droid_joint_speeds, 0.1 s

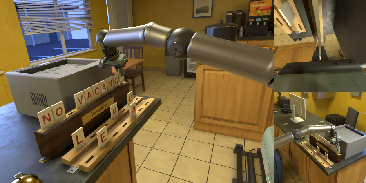R joints 6 69 -15 26 -18 78 83, 769 -235 156, 4 -54 -84, 100 0 5, 5. Torso joints 586. Base. Camera 253 573 405, 44 -83 -35, -89 -45 -7

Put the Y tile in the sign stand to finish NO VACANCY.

[-0.01, 0.03, 0.00, 0.02, 0.00, -0.04, 0.03, 1.00, 0.001, 0.000, 0.000, 0.00]
